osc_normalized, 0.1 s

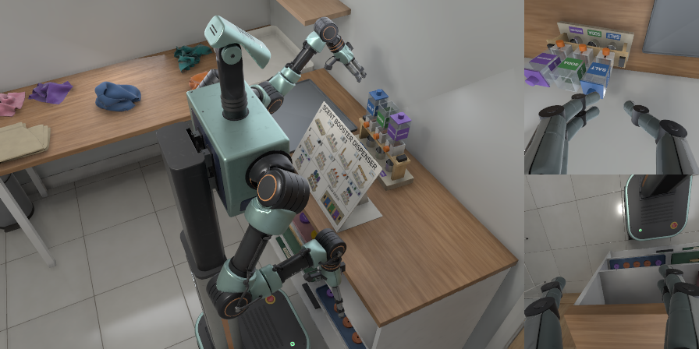R 206 -280 40, 0 -11 -99, 9 99 -11, 126, tips 0 -75 146, 12 74 147, -12 74 147. L 651 339 360, 52 -17 -84, 5 98 -17, 33, tips 0 26 146, 12 -24 147, -12 -25 147. Base. Camera -216 -891 1315, 24 66 -71, 92 -40 -6

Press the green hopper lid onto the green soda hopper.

[0.000, 0.000, 0.000, 0.000, 0.000, 0.000, -1.00, 0.000, 0.000, 0.000, 0.000, 0.000, 0.000, 0.000, 0.000, 0.000, -0.113, 0.109, -0.067, -0.019, 0.051, -0.015, 0.48, 0.000, 0.000, 0.000, 0.000, 0.000, 0.000, 0.000, 0.000, 0.000, 0.000, 0.000, 0.000]
